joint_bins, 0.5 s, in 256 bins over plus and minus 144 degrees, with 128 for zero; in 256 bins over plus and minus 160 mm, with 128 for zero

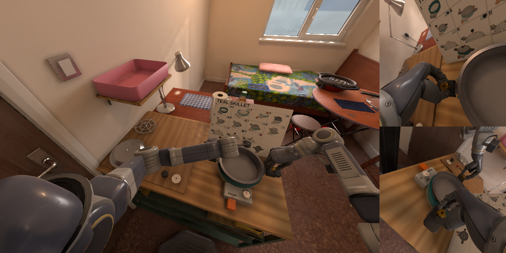R joints 45 64 -66 54 92 -98 -97, 517 -270 105, 0 0 -100, -23 97 0, 17, tips 15 29 124, 24 60 125, 6 62 126, -10 40 61, -21 39 55. L joints 6 53 -72 84 13 -102 88, 518 14 105, 0 0 -100, -89 -45 0, 17, tips 15 -29 125, 25 -61 126, 7 -61 125, -9 -40 61, -21 -40 55. Torso joints 609. Base. Camera 114 23 674, 69 21 -69, 30 -96 0

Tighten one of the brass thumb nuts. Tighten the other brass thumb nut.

143 117 126 153 110 148 175 4 128 132 127 128 127 128 128 126 127 128 129 125 127 129 126 147 130 120 135 147 157 82 5 129 126 127 128 129 127 128 130 127 128 127 126 127 127 126 128 128 128 128
